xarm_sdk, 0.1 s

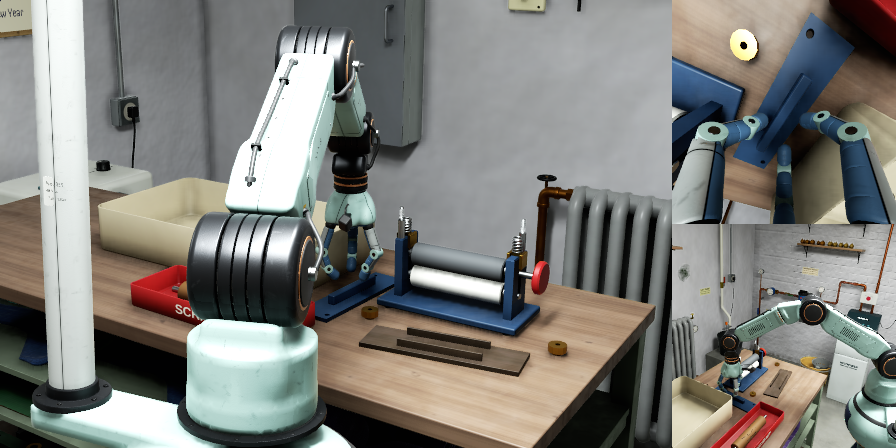R 615 154 53, -1 0 -100, 21 98 0, 42, tips 0 -29 147, 25 14 146, -25 15 147. Base. Camera -835 -469 638, 87 39 -30, 41 -91 0
arm.set_servo_cartesian([614.8, 153.9, 52.8, -179.9, -0.5, 167.8])
arm.set_gripper_position(250)
arm.move_thumb(0.0, -29.0, 146.8)
arm.move_index(25.2, 14.0, 146.3)
arm.move_middle(-24.7, 14.7, 146.7)
base.move(0.0, 0.0, 0.0)

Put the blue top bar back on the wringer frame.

arm.set_servo_cartesian([614.8, 153.9, 32.8, -179.9, -0.5, 167.8])
arm.set_gripper_position(251)
arm.move_thumb(0.0, -29.3, 146.8)
arm.move_index(25.5, 14.1, 146.4)
arm.move_middle(-24.9, 14.9, 146.8)
base.move(0.0, 0.1, 0.0)
